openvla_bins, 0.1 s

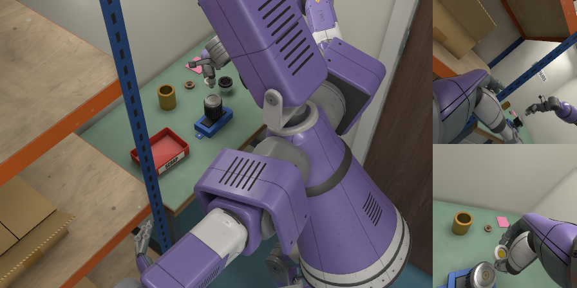R -19 -199 1470, 2 63 77, -22 -75 62, 29, tips 16 24 125, 24 67 126, 6 68 126, -10 43 56. L -98 204 1056, 47 -67 58, 88 40 -26, 96, tips 15 12 123, 21 -106 124, 4 -106 125, -13 -107 122. Base. Camera 1170, -3 -64 -77

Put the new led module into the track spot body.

129 134 125 128 127 127 36 128 128 128 128 128 128 128 128 128 128 128 128 128 128 128 128 128 128 255 128 128 128 128 128 128 128 128 128 128 128 128 128 128 128
